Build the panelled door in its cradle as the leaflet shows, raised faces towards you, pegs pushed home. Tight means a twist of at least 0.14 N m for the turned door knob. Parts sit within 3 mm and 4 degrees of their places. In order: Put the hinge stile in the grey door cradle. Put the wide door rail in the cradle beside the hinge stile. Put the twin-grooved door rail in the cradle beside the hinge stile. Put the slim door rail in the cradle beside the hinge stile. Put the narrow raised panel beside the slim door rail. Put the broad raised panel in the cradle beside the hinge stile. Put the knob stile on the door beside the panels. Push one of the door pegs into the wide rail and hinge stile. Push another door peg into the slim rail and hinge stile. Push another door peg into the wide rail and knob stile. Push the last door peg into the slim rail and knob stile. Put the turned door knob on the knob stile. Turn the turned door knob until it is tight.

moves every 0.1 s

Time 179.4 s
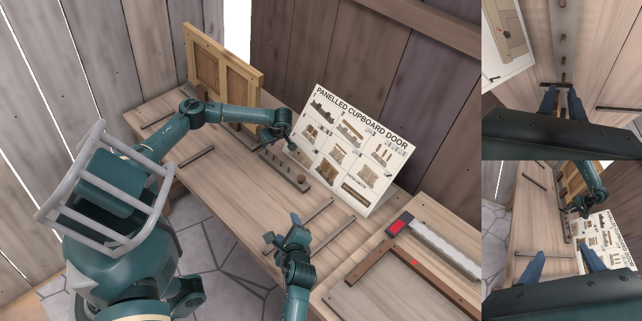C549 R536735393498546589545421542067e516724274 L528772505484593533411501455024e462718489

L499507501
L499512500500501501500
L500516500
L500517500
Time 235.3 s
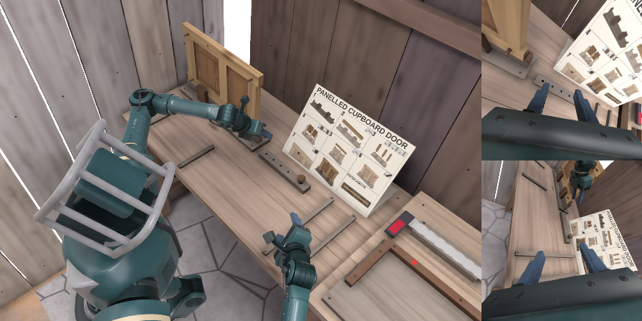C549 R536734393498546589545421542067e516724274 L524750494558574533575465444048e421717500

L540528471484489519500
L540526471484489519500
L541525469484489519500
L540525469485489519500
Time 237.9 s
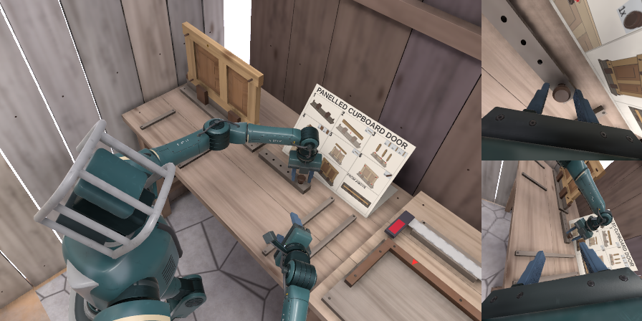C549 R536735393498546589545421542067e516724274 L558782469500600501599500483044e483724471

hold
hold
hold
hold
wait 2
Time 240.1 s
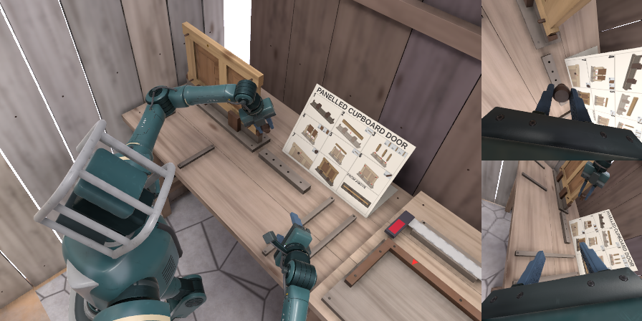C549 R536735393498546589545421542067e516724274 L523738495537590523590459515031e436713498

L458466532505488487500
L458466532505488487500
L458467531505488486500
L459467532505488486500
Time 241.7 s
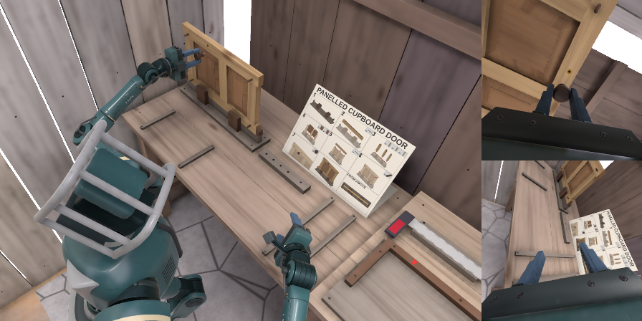C549 R536735393498546589545421542067e516724274 L463711564576506564490403521031e374738479

L493498531503497489500
L506499518
L509499507
hold
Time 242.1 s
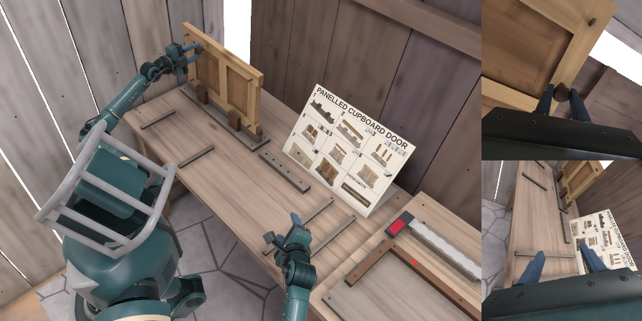C549 R536735393498546589545421542067e516724274 L464710571575499566483403519031e377739482

hold
hold
L501500500
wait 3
L501500500
L502500501
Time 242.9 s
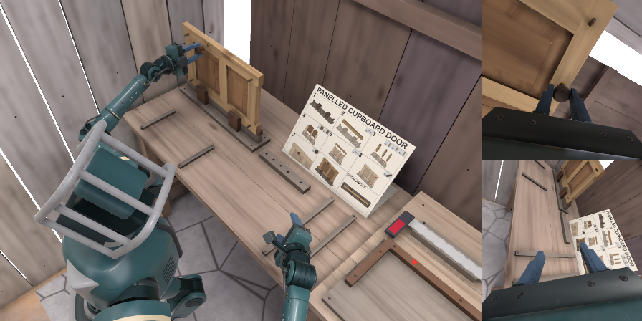C549 R536735393498546589545421542067e516724274 L464710571575500566483403519031e377738482

L503500503
L504500503
L503500503
L503500503500500501500
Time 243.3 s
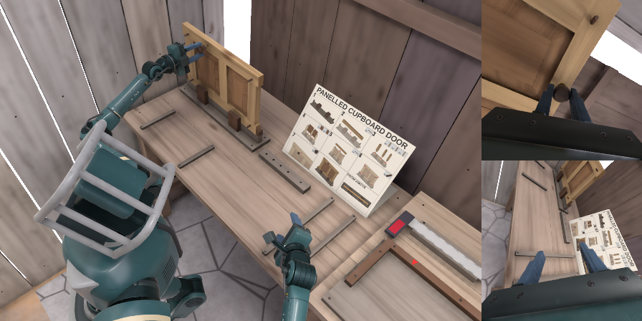C549 R536735393498546589545421542067e516724274 L465710573575500566483403519031e379738483

L503499503
L503499502
L503500502
L503500503
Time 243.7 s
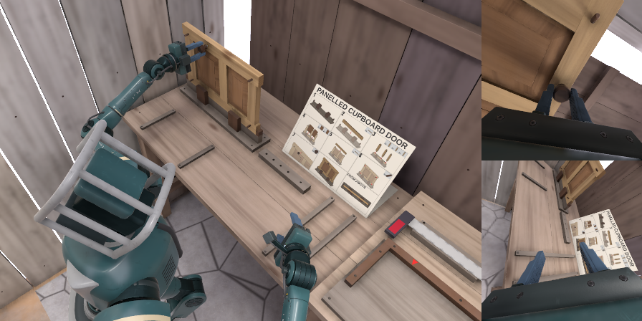C549 R536735393498546589545421542067e516724274 L467710574576500566484403519031e380737484

L502500502
hold
L500501501
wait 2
L500501501499500500500
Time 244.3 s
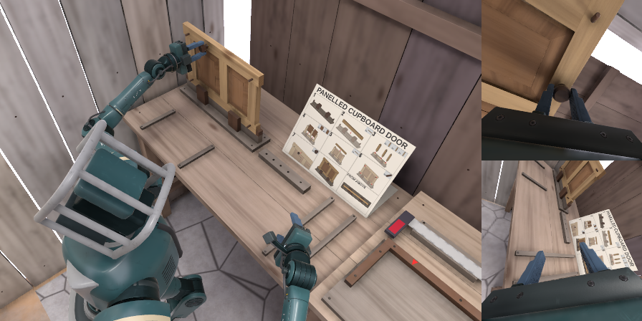C549 R536735393498546589545421542067e516724274 L467710574576500565484403519031e380736484

L500501501508500508500
L500501501525500522500e499498500
L500501500537500532500
L500501501540500535500e499498500
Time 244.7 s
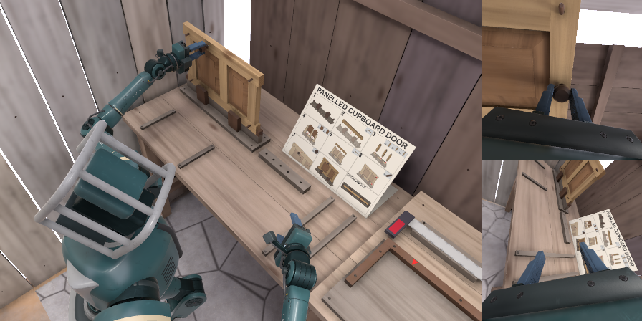C549 R536735393498546589545421542067e516725274 L467710574575500566516403481031e380735484

L500501501541500536500
L501502501541501536500
L500502501541500536500e499497500
L500502501541500537500
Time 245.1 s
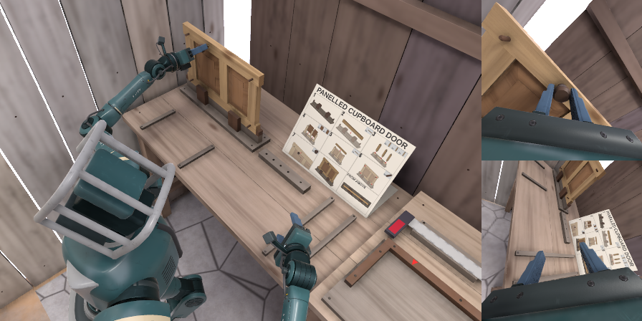C549 R536735393498546589545421542067e516724274 L467709574576499565556450434031e379734484

L500502501541500537500e499498500
L500502501540500536500
L500502502540500536500
L500502502541500537500e500498500
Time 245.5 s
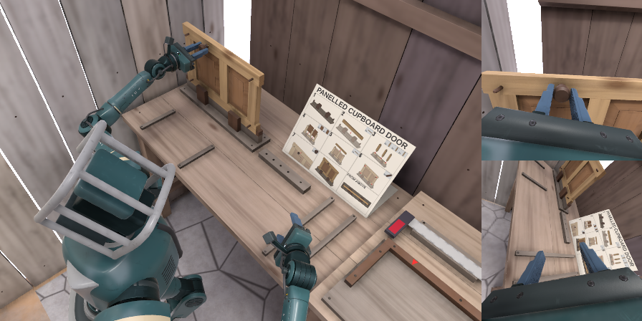C549 R536735393498546589545421542067e516725274 L468709574576500565562527427031e379733484

L500502501541499536500
L499502501541499536500
L499502501541500536500e499499500
L500501502541500536500
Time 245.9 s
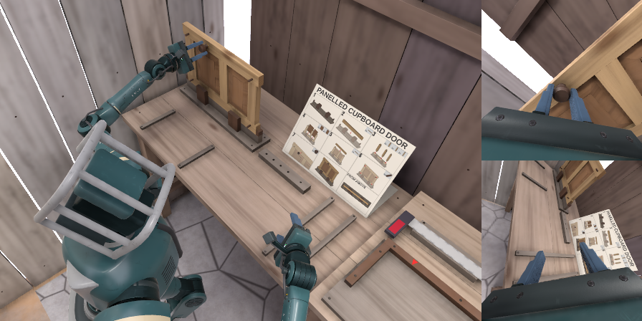C549 R536735393498546589545421542067e516725274 L467710574576500565531588464031e378732484

L500501502541500536500
L500501501541500537500e500499500
L500501501541500536500
L500502501541500536500
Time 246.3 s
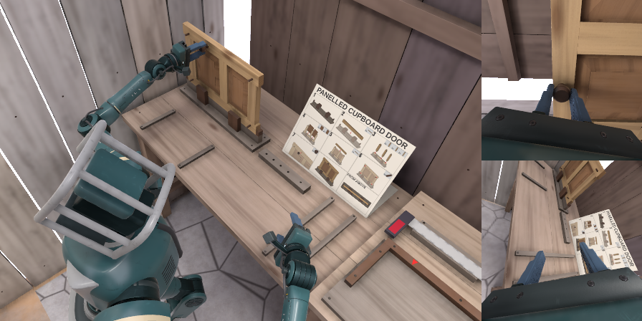C549 R536735393498546589545421542067e516724274 L468710574575500566481595523031e378732484

L500501501541500536500e500499500
L500501501540500536500
L500501501531500528500
L500501501516500515500
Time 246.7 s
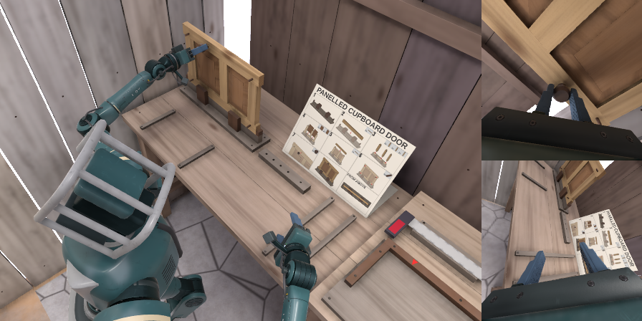C549 R536735393498546589545421542067e516724274 L468710574576500565446557563031e378731484

hold
hold
hold
L500501501482500486512e501503500
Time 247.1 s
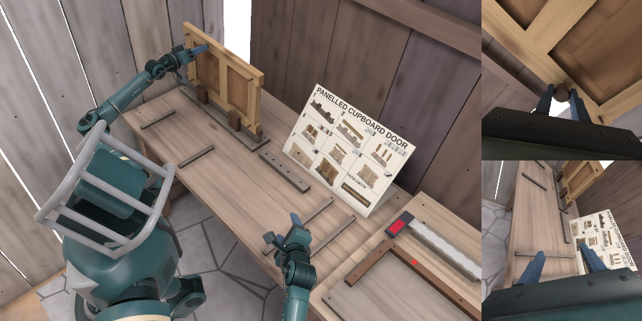C549 R536735393498546589545421542067e516724274 L468710574576500565447557562031e378731484

L500502501465500471500
L500500501458499464500e501502500
L500499500458499463500
L500499499458499463500
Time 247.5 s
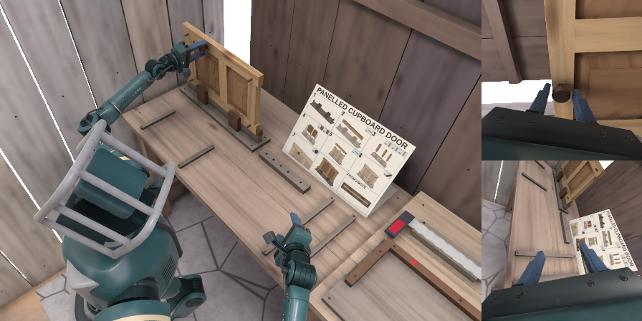C549 R536735393498546589545421542067e516724274 L468710574576500566489599512043e378732484

L499500500458499463500e500501500
L500500500458500463500
L500500500457500463500
L500500500457500463500e501503500
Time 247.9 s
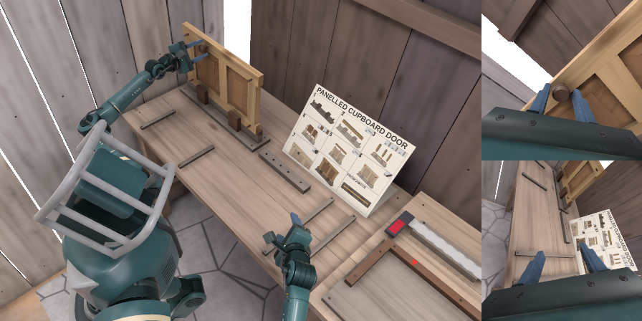C549 R536735393498546589545421542067e516724274 L467710574576501565540579453043e378732484

L500500499458499463500
L500500500458499463500
L500500500458499463500e501503500
L500500500458500463500
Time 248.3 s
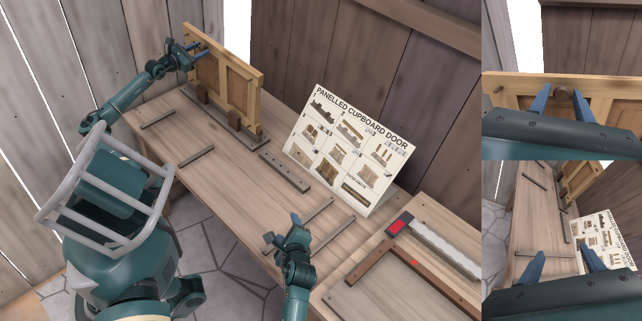C549 R536735393498546589545421542067e516725274 L467710574575500566564519426043e379733484

L500500500458500463500
L499500500457500463500e501502500
L500500499457499463500
L500501500457499464500e502505500
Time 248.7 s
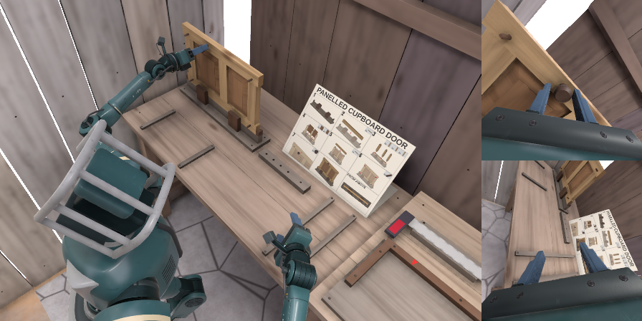C549 R536735393498546589545421542067e516724274 L467710574575500566549433444043e379734484

L500500500458500464500
L500500500458500463500
L500500500458499463500e501503500
L500500500457499463500
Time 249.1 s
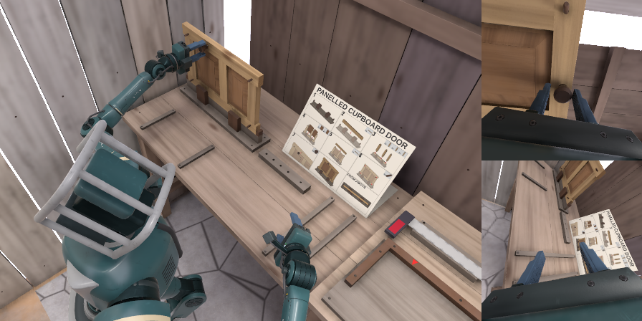C549 R536735393498546589545421542067e516725274 L467710574576500566508401491043e380735484

L500500500457500463500
L499500500458500463500e502504500
L499500499458499463500e503507500
L500500499457499464500
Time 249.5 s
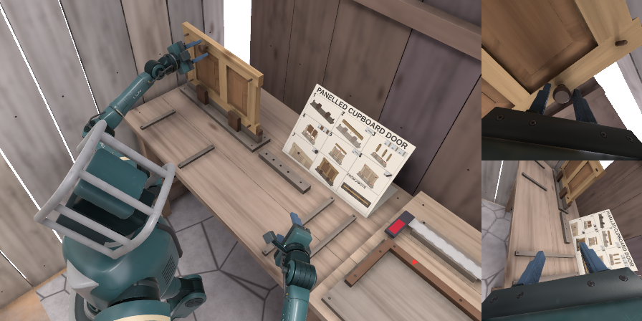C549 R536735393498546589545421542067e516725274 L467710574575500566453431554043e380737484

L500501500457500464500
L500500500458500463500e504507500
L500500500461499465500
L500500500475500478500
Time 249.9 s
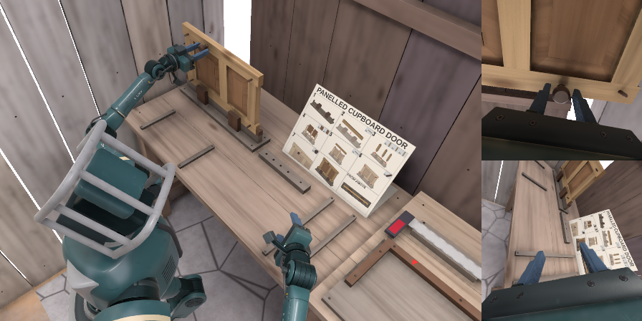C549 R536735393498546589545421542067e516724274 L467710574575500566434500575043e382739484

L500500500490500492500
L500500500
hold
hold
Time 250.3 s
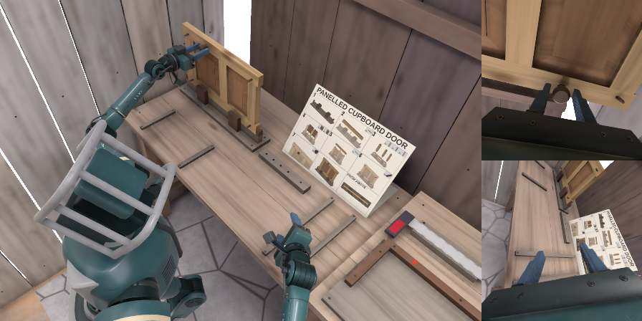C549 R536735393498546589545421542067e516725274 L467710574575501566434504575043e382739484

L500500500517500514479
L500500500533501528500e498497500
L500500500540501535500
L500500500540500535500
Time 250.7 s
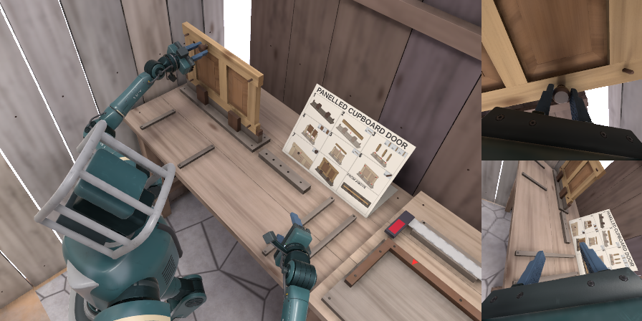C549 R536735393498546589545421542067e516725274 L467710574576500565444448564031e381738484

L500500500540500535500e498496500
L500500500540501535500
L501501500540501535500
L501501499540500536500e498495500
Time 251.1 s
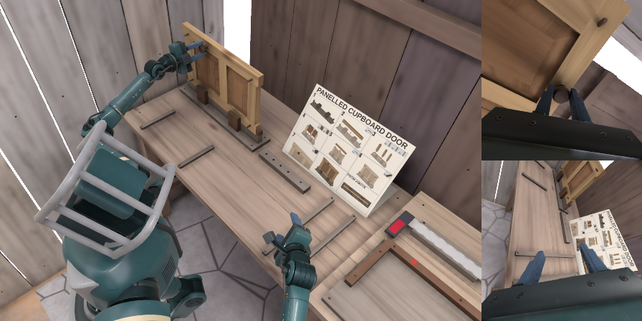C549 R536735393498546589545421542067e516725274 L467710574575499566484403518031e380736484

L501501499540500536500
L501502500540501536500e499498500
L501502500539501536500
L501503500539500536500
